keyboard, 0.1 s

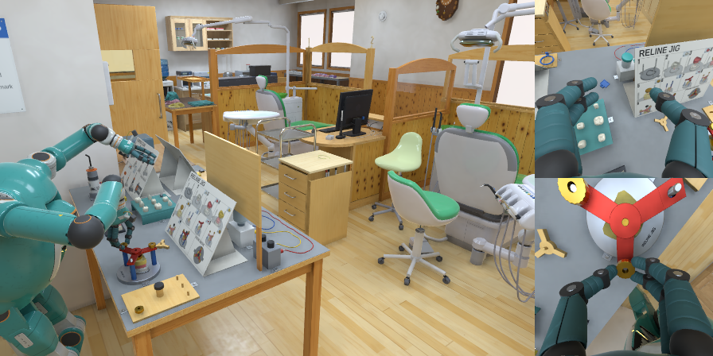R -540 699 1196, 2 100 0, -40 1 -92, 17, tips 0 -17 145, 12 18 146, -12 16 146. L -520 487 1554, 80 57 18, 25 -5 -97, 73, tips 0 46 145, 12 -45 147, -12 -44 147. Base. Camera 801, 0 35 94, 100 1 0

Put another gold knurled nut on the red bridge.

R> e10 x15
